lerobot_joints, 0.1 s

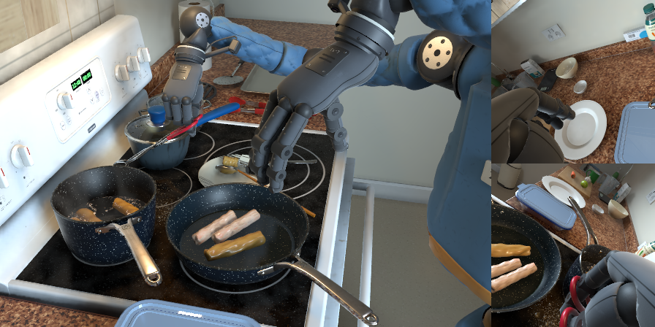R joints 27 67 8 79 90 -93 -44, 444 -563 177, -3 3 -100, 79 61 0, 0, tips 17 42 123, 24 55 124, 6 45 67, -13 41 59. L joints 122 0 -89 71 -98 88 -109, 536 -73 378, 0 0 -100, -100 0 0, 96, tips 17 13 122, 29 -106 123, 6 -107 125, -18 -107 121. Torso joints 425. Camera 879 351 686, -46 -73 -51, -85 53 1
{"right_j1.pos": 27.2, "right_j2.pos": 67.2, "right_j3.pos": 8.1, "right_j4.pos": 78.9, "right_j5.pos": 89.9, "right_j6.pos": -93.2, "right_j7.pos": -44.1, "right_grip.pos": 0, "right_thumb_x.pos": 17.4, "right_thumb_y.pos": 41.8, "right_thumb_z.pos": 122.8, "right_index_x.pos": 24.2, "right_index_y.pos": 55.0, "right_index_z.pos": 124.1, "right_middle_x.pos": 5.6, "right_middle_y.pos": 44.6, "right_middle_z.pos": 66.6, "right_ring_x.pos": -13.4, "right_ring_y.pos": 41.4, "right_ring_z.pos": 59.3, "left_j1.pos": 122.1, "left_j2.pos": -0.4, "left_j3.pos": -88.9, "left_j4.pos": 70.7, "left_j5.pos": -97.9, "left_j6.pos": 88.5, "left_j7.pos": -108.9, "left_grip.pos": 100, "left_thumb_x.pos": 16.8, "left_thumb_y.pos": 12.6, "left_thumb_z.pos": 122.0, "left_index_x.pos": 29.1, "left_index_y.pos": -106.0, "left_index_z.pos": 123.5, "left_middle_x.pos": 5.6, "left_middle_y.pos": -106.9, "left_middle_z.pos": 124.6, "left_ring_x.pos": -18.0, "left_ring_y.pos": -107.0, "left_ring_z.pos": 121.0, "t1.pos": 425.3}

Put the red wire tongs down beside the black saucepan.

{"right_j1.pos": 25.8, "right_j2.pos": 66.7, "right_j3.pos": 8.8, "right_j4.pos": 78.6, "right_j5.pos": 89.7, "right_j6.pos": -92.3, "right_j7.pos": -45.7, "right_grip.pos": 0, "right_thumb_x.pos": 16.4, "right_thumb_y.pos": 40.8, "right_thumb_z.pos": 122.8, "right_index_x.pos": 24.2, "right_index_y.pos": 55.7, "right_index_z.pos": 123.9, "right_middle_x.pos": 5.6, "right_middle_y.pos": 43.6, "right_middle_z.pos": 68.6, "right_ring_x.pos": -13.4, "right_ring_y.pos": 41.4, "right_ring_z.pos": 61.3, "left_j1.pos": 122.1, "left_j2.pos": -0.4, "left_j3.pos": -88.9, "left_j4.pos": 70.6, "left_j5.pos": -97.9, "left_j6.pos": 88.5, "left_j7.pos": -108.9, "left_grip.pos": 100, "left_thumb_x.pos": 16.8, "left_thumb_y.pos": 12.6, "left_thumb_z.pos": 122.0, "left_index_x.pos": 29.1, "left_index_y.pos": -106.0, "left_index_z.pos": 123.5, "left_middle_x.pos": 5.6, "left_middle_y.pos": -106.9, "left_middle_z.pos": 124.6, "left_ring_x.pos": -18.0, "left_ring_y.pos": -107.0, "left_ring_z.pos": 121.0, "t1.pos": 425.3}
